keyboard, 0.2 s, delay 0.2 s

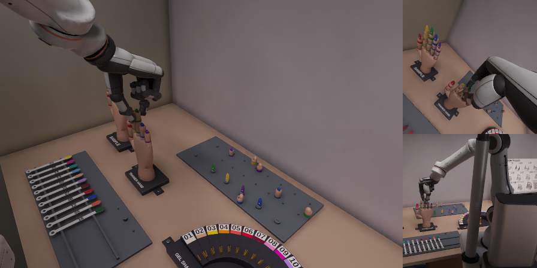R -160 324 608, 4 100 4, 57 -6 82, 7, tips 21 46 176, 23 85 177, 9 64 89, -14 61 80, -31 60 72. Base. Camera 548, 1 54 84, 100 -2 0

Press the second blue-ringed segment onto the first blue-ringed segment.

> z6 index 0 -1 0 middle 0 -1 5 ring 0 0 6 little 0 -1 4
